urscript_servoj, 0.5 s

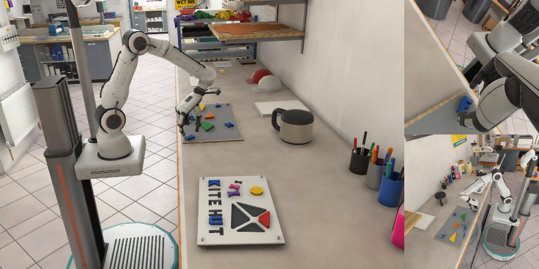R joints -25 21 105 -39 111 141, 423 132 62, 0 -2 -100, -87 -49 1, 39, tips 22 25 177, 22 108 178, 9 62 106, -14 57 94, -30 55 85. Torso joints 530. Base. Camera 378 -1397 764, 6 90 -43, 100 -9 -4
servoj([-0.4421, 0.3727, 1.8387, -0.6879, 1.9319, 2.4661])
rq_move(182)
set_thumb([0.022, 0.025, 0.177])
set_index([0.022, 0.108, 0.178])
set_middle([0.009, 0.062, 0.106])
set_ring([-0.014, 0.057, 0.094])
set_little([-0.030, 0.055, 0.085])
set_torso([0.530])
set_base([0.000, 0.000, 0.0000])

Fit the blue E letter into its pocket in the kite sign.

servoj([-0.4523, 0.3875, 1.8358, -0.6347, 1.8936, 2.4949])
rq_move(183)
set_base([0.000, 0.000, -0.0004])
